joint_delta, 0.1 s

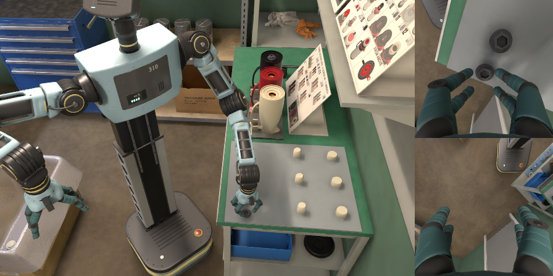R joints 9 105 3 111 -71 95 111, 381 -419 491, 0 0 -100, 0 100 0, 112, tips 19 -66 131, 19 66 131, -19 66 131, -19 -66 131. L joints 26 20 -44 71 -147 79 104, 464 173 65, 0 0 -100, 28 96 0, 36, tips 19 26 131, 19 -26 131, -19 -26 131, -19 25 131. Torso joints 909. Base. Camera 1029 -362 1284, -58 38 -72, 58 81 -4

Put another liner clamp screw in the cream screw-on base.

L499502501500501499498500i500500500m500500500r500501500 B500500500
